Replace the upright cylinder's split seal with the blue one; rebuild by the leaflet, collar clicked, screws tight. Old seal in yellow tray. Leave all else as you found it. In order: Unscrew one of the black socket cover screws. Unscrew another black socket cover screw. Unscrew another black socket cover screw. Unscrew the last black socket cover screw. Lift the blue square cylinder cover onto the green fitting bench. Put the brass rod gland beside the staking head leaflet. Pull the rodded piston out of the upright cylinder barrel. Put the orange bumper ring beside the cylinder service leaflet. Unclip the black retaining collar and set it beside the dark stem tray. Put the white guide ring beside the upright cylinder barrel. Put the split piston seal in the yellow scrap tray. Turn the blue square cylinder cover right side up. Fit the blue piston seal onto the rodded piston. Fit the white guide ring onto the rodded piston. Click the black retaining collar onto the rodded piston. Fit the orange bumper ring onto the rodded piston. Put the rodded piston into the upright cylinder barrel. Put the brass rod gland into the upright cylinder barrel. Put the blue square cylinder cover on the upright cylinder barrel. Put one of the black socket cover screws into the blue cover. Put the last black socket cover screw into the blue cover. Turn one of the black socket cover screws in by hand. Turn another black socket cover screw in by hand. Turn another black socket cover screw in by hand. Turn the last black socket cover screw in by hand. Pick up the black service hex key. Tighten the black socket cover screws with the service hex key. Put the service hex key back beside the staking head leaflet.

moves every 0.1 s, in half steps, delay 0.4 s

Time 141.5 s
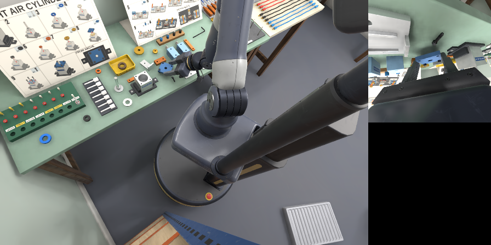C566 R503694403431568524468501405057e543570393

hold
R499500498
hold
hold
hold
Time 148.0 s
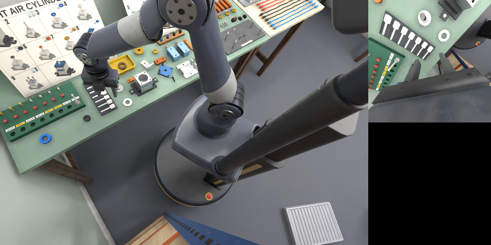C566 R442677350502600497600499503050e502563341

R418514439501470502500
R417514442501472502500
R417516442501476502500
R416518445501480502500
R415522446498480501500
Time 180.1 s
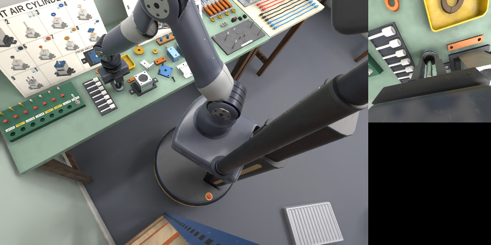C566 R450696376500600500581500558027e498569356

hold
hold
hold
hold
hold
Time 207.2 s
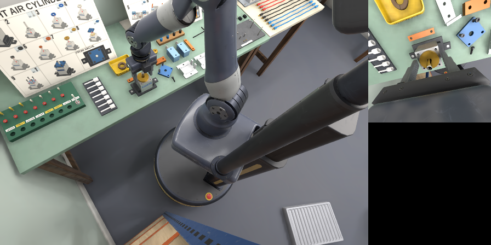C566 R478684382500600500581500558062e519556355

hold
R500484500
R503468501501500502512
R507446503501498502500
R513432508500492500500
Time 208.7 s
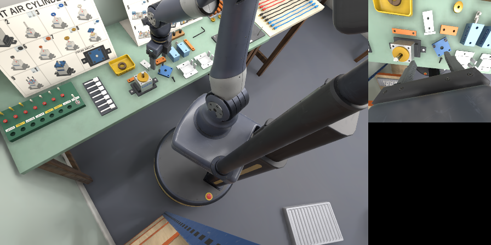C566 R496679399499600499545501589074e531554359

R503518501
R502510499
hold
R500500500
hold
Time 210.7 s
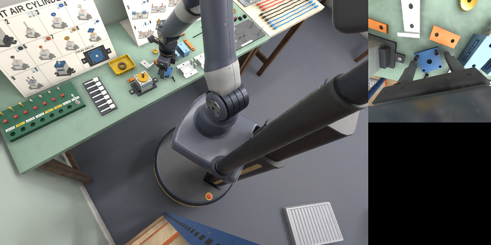C566 R501701404500600500531500595074e521564377

R500498500500500500460
R500500500500500500490
R500500500500500500490
R502498499500500500490
hold
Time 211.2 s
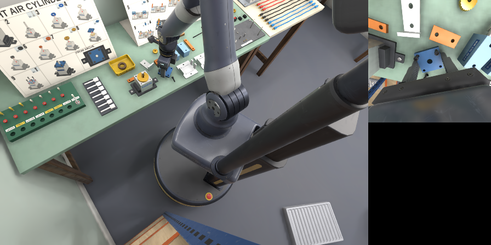C566 R502701404500600500531500595058e521564377

hold
hold
hold
hold
R500500500
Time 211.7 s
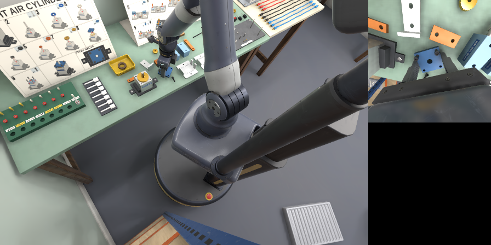C566 R502701404500600500531500595058e521564377

hold
R500490500
R502476499
R502450499
R499424498500502500500
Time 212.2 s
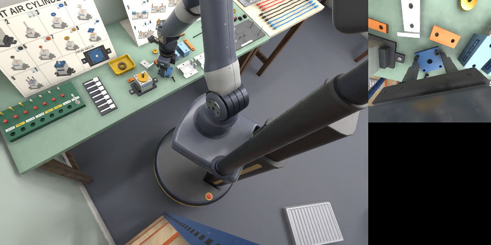C566 R501701404500600500531500595058e521564377

R490412488500510500500
R475412473500520500500
R462420463498528501500
R452428455498536501500
R444446446498542501500
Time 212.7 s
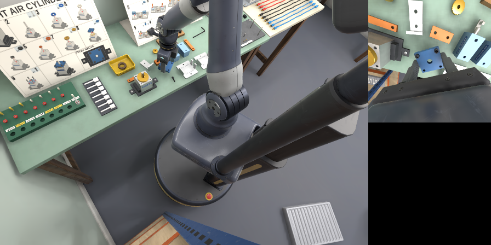C566 R500686403500600500534500594058e529556365

R436462439498546501500
R438482440498546501500
R442502444498544501500
R458518461498532501500
R478526481500518500500
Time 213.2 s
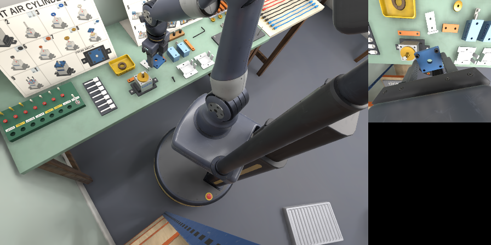C566 R487669390500600500564500576058e533551350

R493522493
R498512497
R500504500
hold
hold
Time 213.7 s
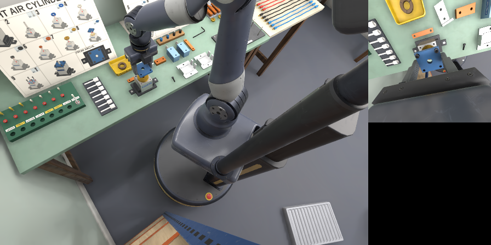C566 R478672381500600500581500558058e527553350

hold
hold
hold
hold
R500500500
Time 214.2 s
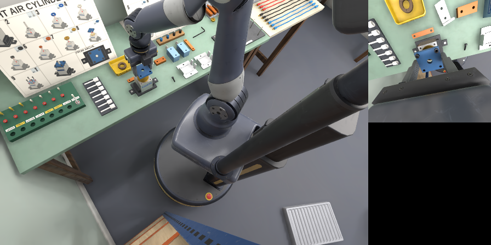C566 R478673381500600500581500559058e527553350

R500504500498502501500
R500508500
R502510499
R502510499
R500510500
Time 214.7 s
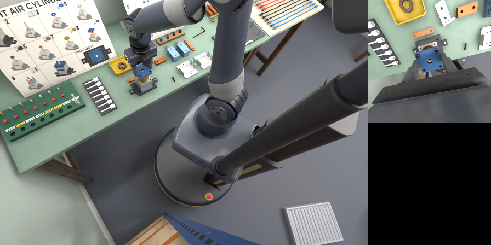C566 R477674381500600500581500558058e526553350

R501508502
R503504501
hold
hold
hold
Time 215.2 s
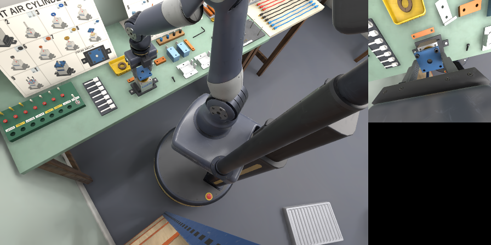C566 R477676381500600500582501558058e524554352

hold
hold
R500510500
R500520500
R500524500
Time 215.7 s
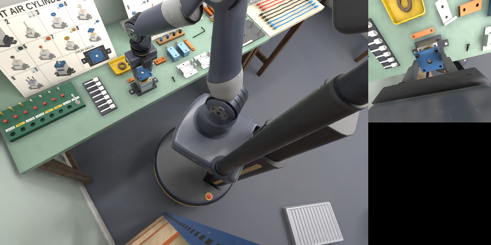C566 R477677381499600500582501558058e524554352

R502520499
R503512501
R501506502500500500510
hold
R500500500
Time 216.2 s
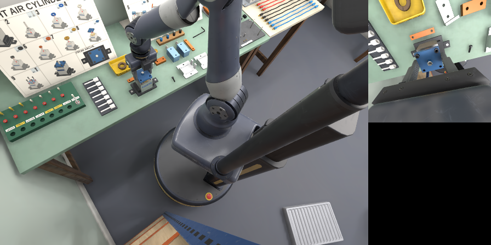C566 R477681381500600500582501558058e521555354

hold
hold
hold
hold
hold
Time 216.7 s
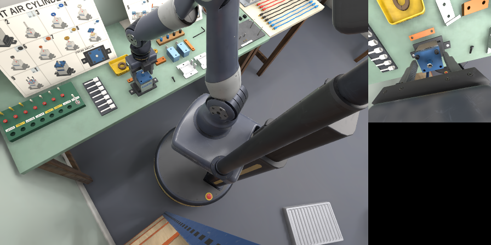C566 R477682381500600500582501558068e520556354

hold
hold
hold
hold
hold
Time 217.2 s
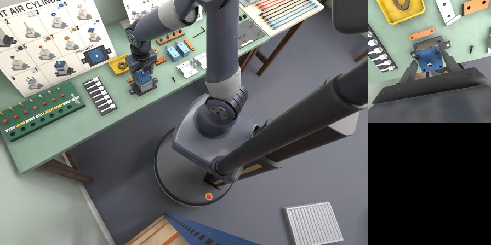C566 R477682381500600500582501558068e520556354

hold
hold
hold
hold
hold
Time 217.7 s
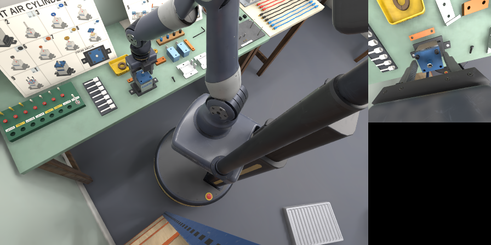C566 R477682381500600500582501558068e520556354

hold
hold
hold
hold
hold
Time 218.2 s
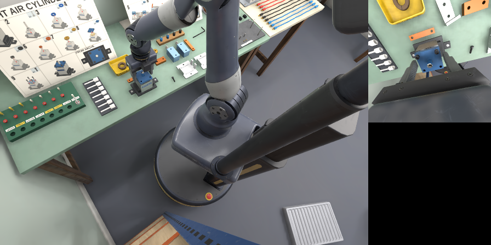C566 R477682381500600500582501558068e520556354

hold
hold
hold
hold
hold
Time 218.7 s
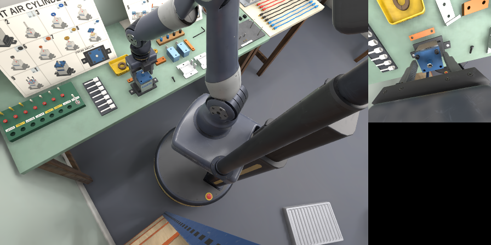C566 R477682381500600500582501558068e520556354

hold
hold
hold
hold
hold
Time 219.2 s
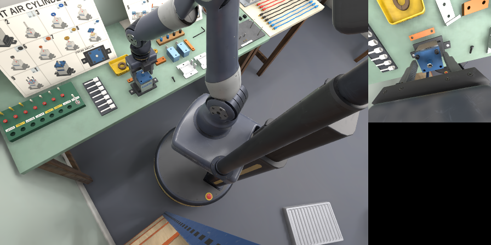C566 R477682381500600500582501558068e520556354

hold
hold
hold
hold
hold
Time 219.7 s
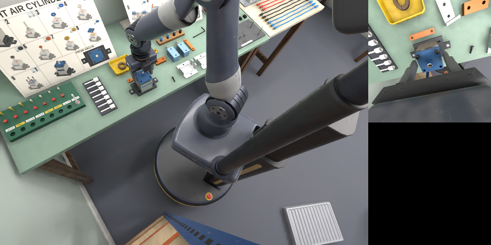C566 R477682381500600500582501558068e520556354

hold
hold
hold
hold
hold
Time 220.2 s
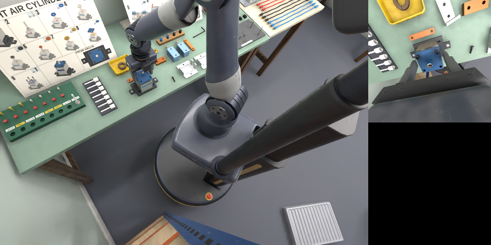C566 R477682381500600500582501558068e520556354

hold
hold
hold
R502488499
R502472499500500500460
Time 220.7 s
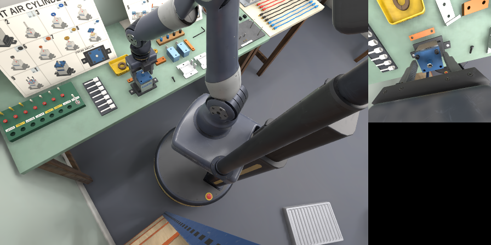C566 R477682381500600500582501558068e520556354

R503448501501500502460
R509434503497502499460
R541454516488504493466
R576490529480506487500
R592510536472508482500
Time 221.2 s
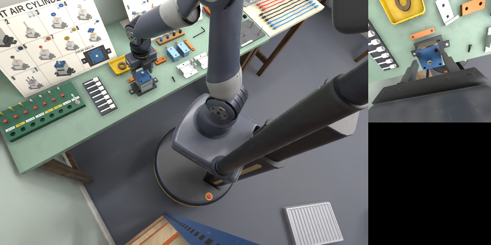C566 R477676381499600500582501558054e525554351

R592516536469510482500
R588524533469510482500
R583538529471508481500
R570552524470508479500
R555564519471508481500
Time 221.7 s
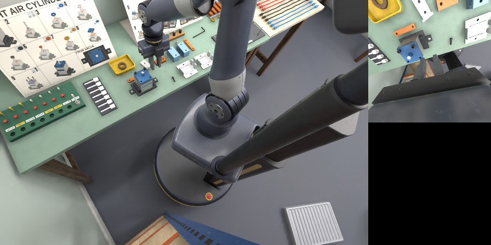C566 R496672388509598480585502552020e530554357

R531572511475508483500
R511572502480506487500
R502554499487504492500
R502532499494502494500
R502514499
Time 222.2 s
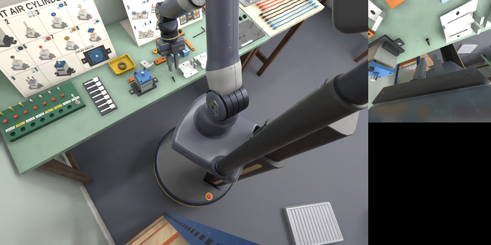C566 R512687394522586454590501545020e523566381

R500506500500500500500
R500502500
hold
hold
hold
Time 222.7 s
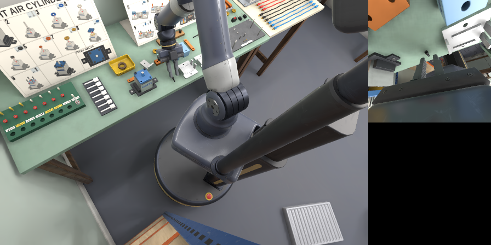C566 R512695394525581447590500543020e519574389

hold
hold
hold
hold
hold
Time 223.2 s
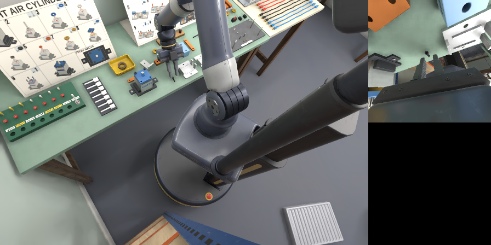C566 R512695394525581447590500543020e519574389

hold
hold
R501504497497500499500
R498508497
R498512497
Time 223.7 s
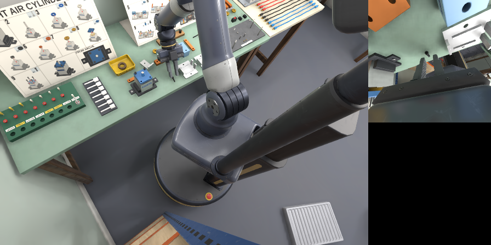C566 R512695394525581447590500543020e519574389

R499510498
R502508499
R500508500
R502506499
R502504499
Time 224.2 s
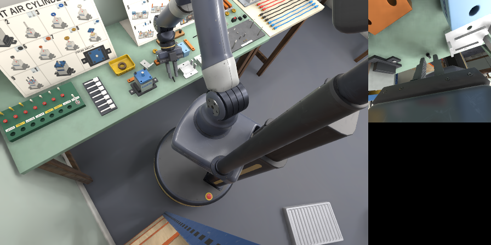C566 R511698394525581446590500543020e518576390

R502504499
R500504500
R500504500
R500500500
hold
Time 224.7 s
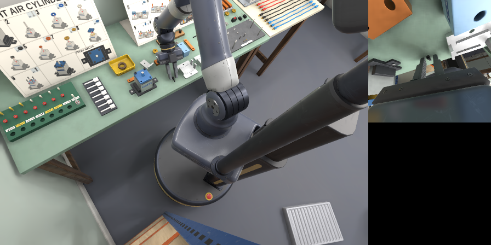C566 R512699394525581446590500543020e517577391

hold
hold
hold
hold
hold
hold
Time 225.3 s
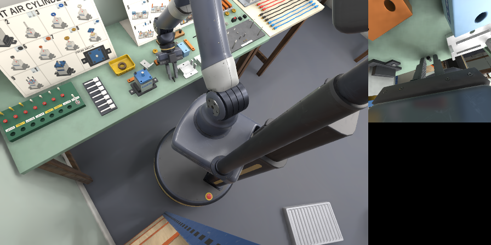C566 R512699394525581446590500543020e517577391

hold
hold
hold
hold
hold
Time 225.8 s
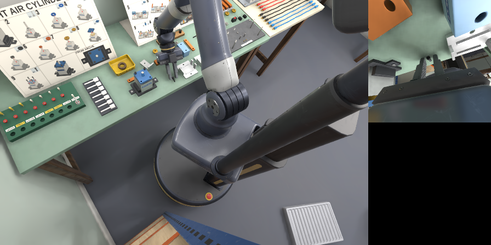C566 R512699394525581446590500543020e517577391

hold
R501498502501500502480
hold
R500500500500500500500
hold
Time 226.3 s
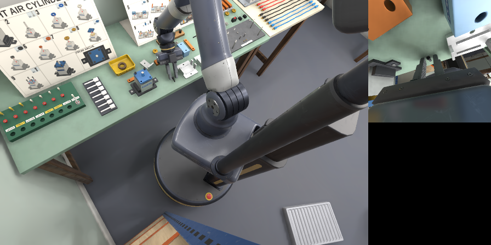C566 R512699394525581446590500543020e517577391

hold
hold
hold
hold
hold
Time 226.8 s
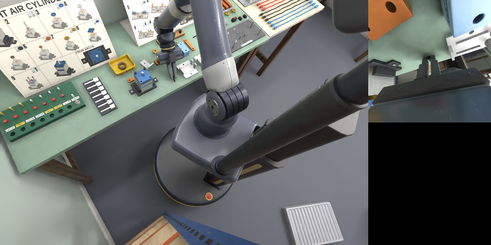C566 R512699394525581447590500543009e517577391

hold
hold
hold
hold
hold
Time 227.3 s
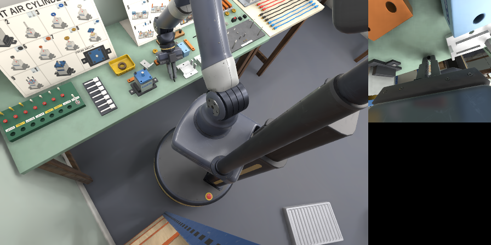C566 R511699394525581447590500543009e517577391

hold
hold
hold
hold
hold
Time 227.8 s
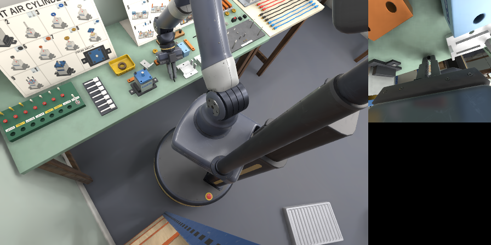C566 R511699394525581447590500543009e517577391

hold
R502500499
hold
hold
hold
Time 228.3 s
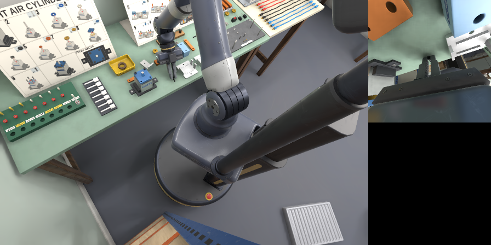C566 R511699394525581447590500543009e517577391

R502492499500496504500
R502482499502490511500
R502466499506484520500
R501456497507476526500
R499454498509470532500
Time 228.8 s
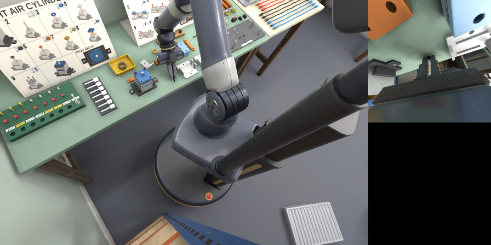C566 R511699394525581447590501543009e518576391

R496458498508468535500
R495462496510468537500
R492466495510468537500
R490468495510468537500
R487472494510468537500
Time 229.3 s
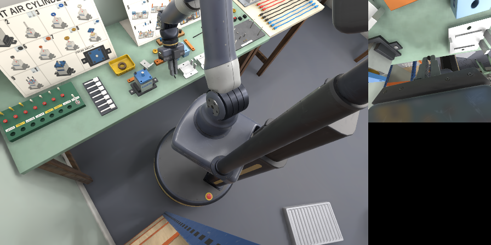C566 R511689394515589456577517561009e526564379

R486474493510466537500
R485476491510466537500
R483476492510468537500
R483478492510468537500
R479478490510466537500
